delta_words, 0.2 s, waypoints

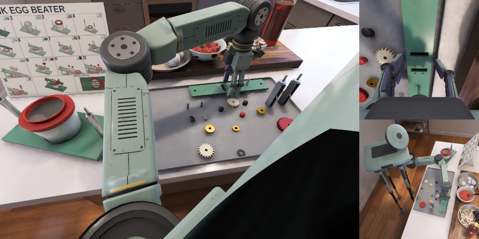R 197 390 499, 0 100 0, -16 0 99, 73. Base. Head -40 50. Camera 421, 0 77 64, 100 0 0

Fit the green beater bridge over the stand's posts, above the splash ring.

R right 0 cw 1 close 40 B500500500
